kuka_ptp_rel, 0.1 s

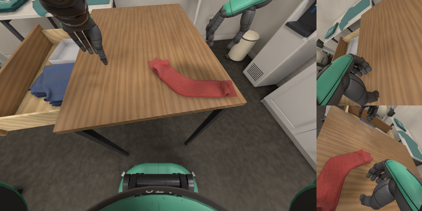R joints 125 61 -100 94 125 -69 -42, 538 -205 980, -1 0 -100, 30 95 0, 44, tips 15 17 124, 21 76 125, 4 77 125, -13 76 122, -27 79 109. L joints 131 54 -104 124 71 -93 97, 503 185 962, 1 0 -100, -87 -50 -1, 52, tips 15 -13 124, 21 -80 125, 4 -80 125, -12 -81 122, -28 -83 109. Torso joints 163. Base. Head 0 46. Camera 176 0 1187, 51 0 -86, 0 -100 0

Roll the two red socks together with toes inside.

R: PTP_REL {A1 0.45, A2 -1.58, A3 -0.73, A4 0.23, A5 -1.44, A6 1.64, A7 3.63}
R: GRIP(35.9)
R: SET_thumb({thumb_x 0.5, thumb_y 7.3, thumb_z -1.5})
R: SET_index({index_x 0.0, index_y -4.2, index_z -0.5})
R: SET_middle({middle_x 0.0, middle_y -1.7, middle_z -0.5})
